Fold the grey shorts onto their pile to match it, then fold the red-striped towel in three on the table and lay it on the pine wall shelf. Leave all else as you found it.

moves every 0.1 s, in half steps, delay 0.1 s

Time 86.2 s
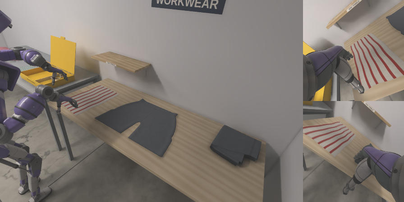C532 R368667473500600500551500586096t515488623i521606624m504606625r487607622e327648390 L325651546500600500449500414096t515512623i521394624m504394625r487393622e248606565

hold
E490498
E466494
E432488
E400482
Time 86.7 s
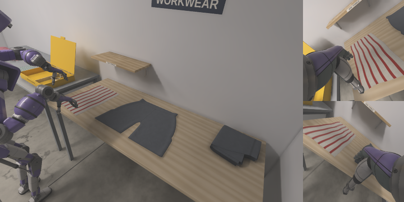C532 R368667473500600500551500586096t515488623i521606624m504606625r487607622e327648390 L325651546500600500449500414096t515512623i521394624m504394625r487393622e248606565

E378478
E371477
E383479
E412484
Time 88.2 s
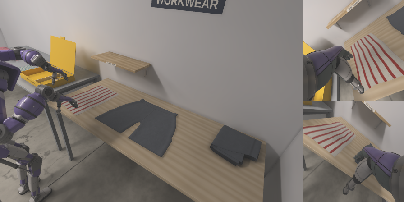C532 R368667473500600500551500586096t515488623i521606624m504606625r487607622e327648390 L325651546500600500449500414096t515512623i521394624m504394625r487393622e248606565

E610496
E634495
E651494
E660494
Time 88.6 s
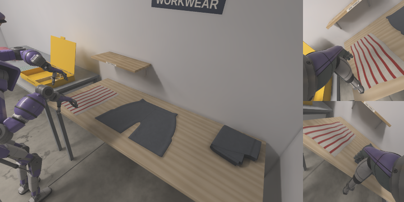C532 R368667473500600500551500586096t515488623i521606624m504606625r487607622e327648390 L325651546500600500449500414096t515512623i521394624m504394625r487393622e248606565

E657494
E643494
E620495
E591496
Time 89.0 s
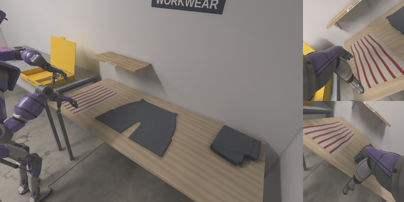C532 R368667473500600500551500586096t515488623i521606624m504606625r487607622e327648390 L325651546500600500449500414096t515512623i521394624m504394625r487393622e248606565

E556498
hold
hold
hold
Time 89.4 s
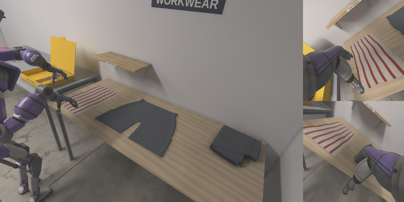C532 R368667473500600500551500586096t515488623i521606624m504606625r487607622e327648390 L325651546500600500449500414096t515512623i521394624m504394625r487393622e248606565

hold
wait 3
B500499500
B501497499
B502495498
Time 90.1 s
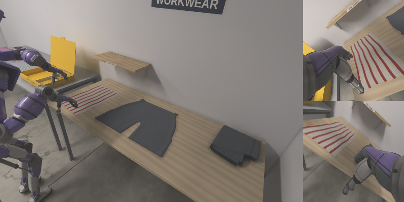C532 R368667473500600500551500586096t515488623i521606624m504606625r487607622e327648390 L325651546500600500449500414096t515512623i521394624m504394625r487393622e248606565

B504493498
B505490498
B506488497
B506486496
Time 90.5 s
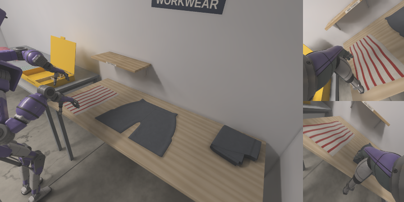C532 R372667472500600500552500586096t515488623i521606624m504606625r487607622e330648390 L329651545500600500448500414096t515512623i521394624m504394625r487393622e252606565

B507484495
B508482495
B509480494
B510478494
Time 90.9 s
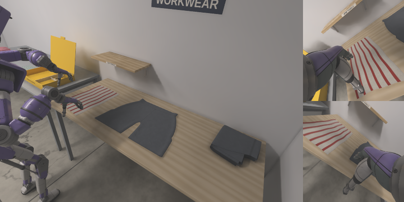C532 R379667469500600500553500585096t515488623i521606624m504606625r487607622e336648388 L338651543500600500447500415096t515512623i521394624m504394625r487393622e260606564

B511476493
B511474493
B512473492
B513471492
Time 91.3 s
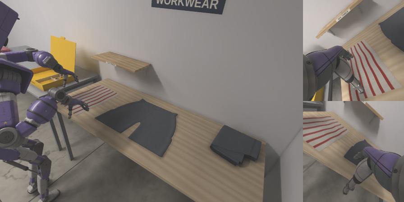C532 R391667465500600500555500584096t515488623i521606624m504606625r487607622e346648385 L351651540500600500445500416096t515512623i521394624m504394625r487393622e273606563

B514469492
B514467491
B515466490
B515465490
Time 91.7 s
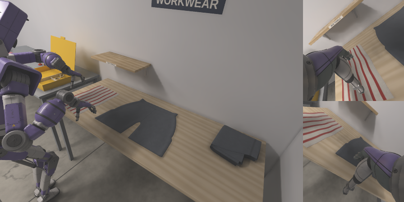C532 R405667460500600500557500582096t515488623i521606624m504606625r487607622e358648381 L367651536500600500443500418096t515512623i521394624m504394625r487393622e290606560

B516463490
B517463490
B517462489
B517461489
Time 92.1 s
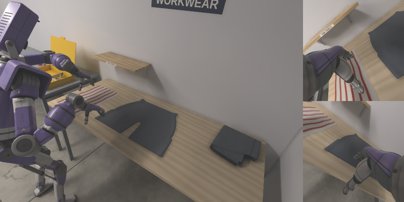C532 R422667453500600500559500581096t515488623i521606624m504606625r487607622e372648375 L386651530500600500441500419096t515512623i521394624m504394625r487393622e309606557

B518460489
B518459489
B518459488
B518459488
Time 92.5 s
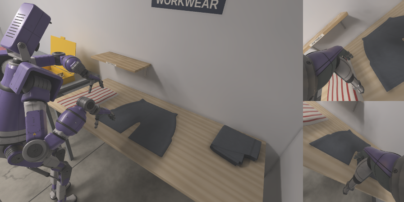C532 R440667445500600500562500579096t515488623i521606624m504606625r487607622e387648369 L407651523500600500438500421096t515512623i521394624m504394625r487393622e331606553

B519458488
B518458489
B518458489
B518458488
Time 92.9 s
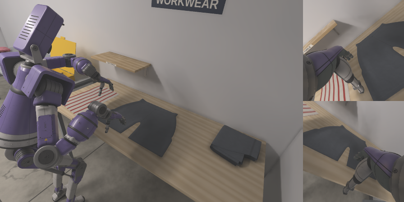C532 R459667436500600500564500576096t515488623i521606624m504606625r487607622e403648362 L429651515500600500436500424096t515512623i521394624m504394625r487393622e353606547

B519458488
B519458488
B518459489
B518459488
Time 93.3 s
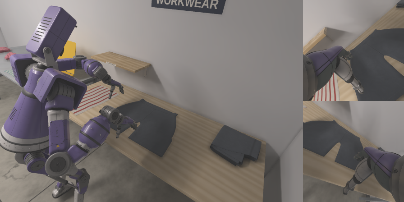C532 R477667426500600500567500574096t515488623i521606624m504606625r487607622e419648354 L449651507500600500433500426096t515512623i521394624m504394625r487393622e375606541

B518460489
B517461489
B517462490
B517462489
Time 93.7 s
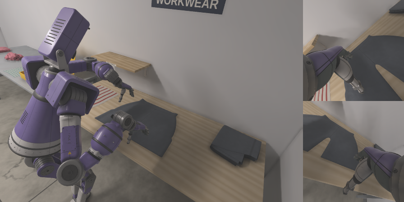C532 R494667417500600500569500572096t515488623i521606624m504606625r487607622e434648347 L469651498500600500431500428096t515512623i521394624m504394625r487393622e396606535

B516464490
B515465490
B515466491
B514468491
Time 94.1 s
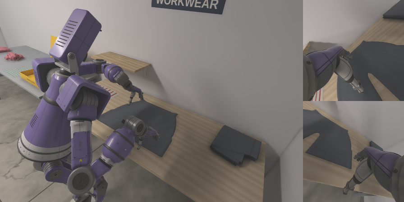C532 R509667407500600500572500570096t515488623i521606624m504606625r487607622e447648339 L487651489500600500428500430096t515512623i521394624m504394625r487393622e415606528

B514469491
B513471491
B512472492
B511474493
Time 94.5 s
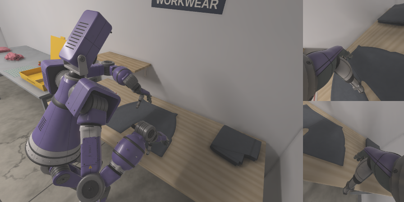C532 R522667399500600500573500568096t515488623i521606624m504606625r487607622e458648332 L501651481500600500427500432096t515512623i521394624m504394625r487393622e431606522

B511476494
B510478494
B509481494
B508482495
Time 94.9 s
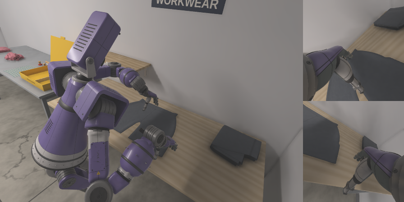C532 R531667393500600500575500567096t515488623i521606624m504606625r487607622e467648327 L513651475500600500425500433096t515512623i521394624m504394625r487393622e444606517

B507484496
B506486496
B505488496
B504491497
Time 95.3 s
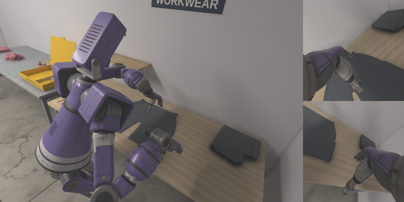C532 R538667388500600500575500566096t515488623i521606624m504606625r487607622e473648323 L520651471500600500425500434096t515512623i521394624m504394625r487393622e452606514

B503493498
B503495499
hold
hold
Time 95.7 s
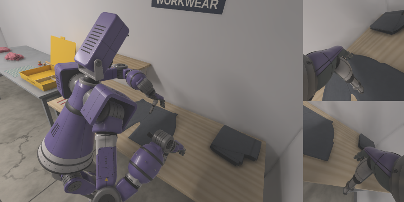C532 R540667386500600500576500565096t515488623i521606624m504606625r487607622e475648321 L523651469500600500424500435096t515512623i521394624m504394625r487393622e456606512

hold
hold
hold
hold
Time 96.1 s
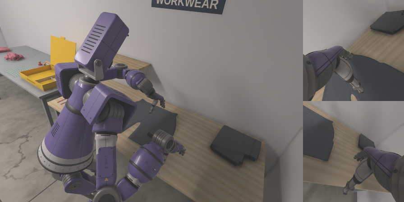C532 R540667386500600500576500565096t515488623i521606624m504606625r487607622e475648321 L523651469500600500424500435096t515512623i521394624m504394625r487393622e456606512

R500506500 L500506500e500520500
R499520498498500501500e500506494 L500522500498500501500e502572496
R499538498e501516492 L499542498e506620492
R500556497498500504500e501522489 L500554500e508640485
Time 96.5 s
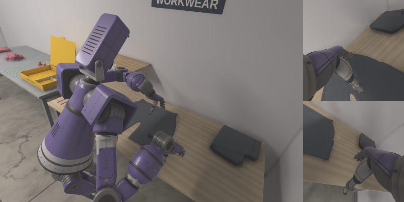C532 R540670386499600499576501565096t515488623i521606624m504606625r487607622e475649321 L523654469499600499424499435096t515512623i521394624m504394625r487393622e456612512

R496570495497500505500e496528493 L500554500e506636479
R495572494495500507500e496532495 L500548500e506620476
R493562495494500505500e499536498 L500538500e507600478
R495550497495500504500e502534499 L500532500e511570488
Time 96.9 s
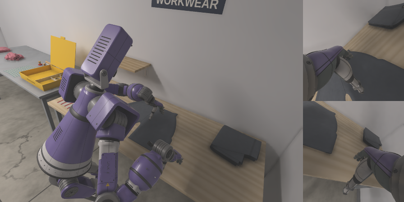C532 R539684385495600496576506565096t515488623i521606624m504606625r487607622e475654319 L523666469499600499424499435096t515512623i521394624m504394625r487393622e457640508

R497534497497500503500e504530499 L500520500502500499500e513540499
L501502502
hold
hold
